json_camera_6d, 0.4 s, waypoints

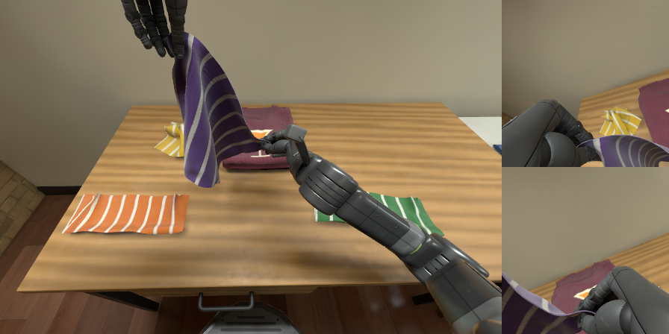R 32 -59 515, -71 -3 70, 50 -72 48, 0, tips 15 43 124, 21 51 126, 3 46 125, -13 47 122, -27 49 110. L -116 -193 327, -5 57 82, 45 75 -49, 0, tips 14 -42 125, 23 -51 126, 3 -47 125, -12 -47 122, -28 -49 110. Base. Head 0 46. Camera 1374, 0 -65 -76
{"right": {"position": [0.032, -0.059, 0.515], "rotation": [-0.493, -0.692, -0.526, 0.503, -0.721, 0.477], "gripper": 0.000, "thumb": [0.015, 0.043, 0.124], "index": [0.021, 0.051, 0.126], "middle": [0.003, 0.046, 0.125], "ring": [-0.013, 0.047, 0.122], "little": [-0.027, 0.049, 0.110]}, "left": {"position": [-0.116, -0.193, 0.327], "rotation": [0.893, -0.343, 0.291, 0.447, 0.747, -0.491], "gripper": 0.000, "thumb": [0.014, -0.042, 0.125], "index": [0.023, -0.051, 0.126], "middle": [0.003, -0.047, 0.125], "ring": [-0.012, -0.047, 0.122], "little": [-0.028, -0.049, 0.110]}, "base": [0.000, 0.000, 0.000], "head": [0.000, 0.799]}

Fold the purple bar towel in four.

{"right": {"position": [0.060, -0.059, 0.494], "rotation": [-0.647, -0.632, -0.427, 0.402, -0.758, 0.513], "gripper": 0.000, "thumb": [0.018, 0.070, 0.110], "index": [0.019, 0.034, 0.118], "middle": [0.004, 0.039, 0.121], "ring": [-0.013, 0.047, 0.122], "little": [-0.027, 0.049, 0.110]}, "left": {"position": [-0.130, -0.186, 0.332], "rotation": [0.926, -0.287, 0.246, 0.376, 0.769, -0.518], "gripper": 0.000, "thumb": [0.018, -0.072, 0.110], "index": [0.019, -0.033, 0.118], "middle": [0.005, -0.039, 0.121], "ring": [-0.012, -0.047, 0.122], "little": [-0.028, -0.049, 0.110]}, "base": [0.000, 0.000, 0.000], "head": [0.000, 0.799]}
